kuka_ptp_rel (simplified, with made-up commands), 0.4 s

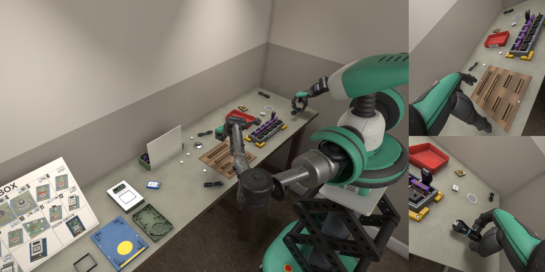R joints 9 107 -24 120 61 -32 54, 460 -401 58, 0 0 -100, 100 -8 0, 27, tips 14 26 124, 23 68 125, 6 67 126, -10 43 56, -22 41 51. L joints 104 77 -95 123 79 -55 21, 479 217 144, 0 0 -100, -87 50 0, 96, tips 15 12 123, 24 -106 124, 6 -105 125, -10 -40 66, -21 -39 59. Torso joints 219. Base. Camera -127 985 964, 55 -56 -62, -72 -70 0

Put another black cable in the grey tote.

R: PTP_REL {A1 1.67, A2 3.08, A3 2.22, A4 1.31, A5 6.45, A6 -1.41, A7 -1.73}
R: GRIP(12.0)
L: PTP_REL {A1 2.11, A2 -7.96, A3 1.49, A4 -3.21, A5 -1.07, A6 -8.48, A7 10.85}
L: GRIP(72.6)
L: SET_thumb({thumb_x 0.0, thumb_y -16.6, thumb_z 1.1})
L: SET_index({index_x -0.1, index_y 18.3, index_z 1.5})
L: SET_middle({middle_x 0.0, middle_y 14.7, middle_z 0.3})
